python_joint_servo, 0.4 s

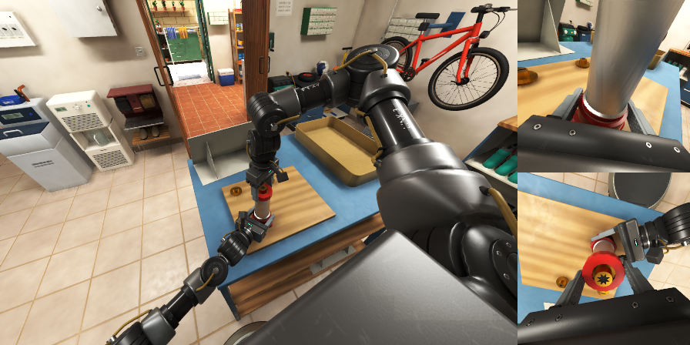R joints 110 37 -115 118 -71 8 148, 468 -257 1034, 0 0 -100, -36 93 0, 68. L joints 29 -5 -73 76 3 -18 -153, 472 -265 888, 47 -84 -25, -87 -49 0, 73. Torso joints 806. Base. Camera 122 -42 1507, 63 -36 -69, -50 -87 0
right.servo_j([1.923, 0.638, -2.013, 2.062, -1.239, 0.144, 2.590])
right.gripper.move(0.068)
left.servo_j([0.504, -0.084, -1.282, 1.335, 0.054, -0.310, -2.668])
left.gripper.move(0.073)
torso.move(0.806)
base.move(0.000, 0.000, 0.000)

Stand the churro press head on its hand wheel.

right.servo_j([1.923, 0.639, -2.013, 2.062, -1.239, 0.144, 2.606])
right.gripper.move(0.100)
left.servo_j([0.496, -0.087, -1.283, 1.341, 0.074, -0.324, -2.678])
left.gripper.move(0.108)
